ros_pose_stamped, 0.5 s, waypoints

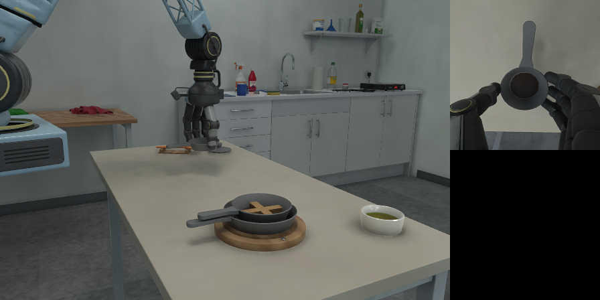R 602 1 112, 0 1 -100, 19 98 1, 91, tips 0 -59 176, 30 46 178, 0 55 178, -30 45 178. Camera -24 -959 336, 58 78 -22, 81 -59 1
pose: {position: {x: 0.6024, y: 0.0012, z: 0.1125}, orientation: {x: 0.098, y: 0.995, z: 0.006, w: 0.001}}
gripper: {position: 0.0912}
thumb: {thumb_x: 0.0000, thumb_y: -0.0595, thumb_z: 0.1757}
index: {index_x: 0.0303, index_y: 0.0460, index_z: 0.1782}
middle: {middle_x: 0.0000, middle_y: 0.0551, middle_z: 0.1779}
ring: {ring_x: -0.0303, ring_y: 0.0453, ring_z: 0.1781}

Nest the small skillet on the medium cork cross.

pose: {position: {x: 0.5406, y: -0.1938, z: 0.1142}, orientation: {x: 0.088, y: 0.996, z: 0.000, w: 0.001}}
gripper: {position: 0.0768}
thumb: {thumb_x: 0.0000, thumb_y: -0.0382, thumb_z: 0.1745}
index: {index_x: 0.0303, index_y: 0.0335, index_z: 0.1770}
middle: {middle_x: 0.0000, middle_y: 0.0438, middle_z: 0.1778}
ring: {ring_x: -0.0303, ring_y: 0.0336, ring_z: 0.1769}
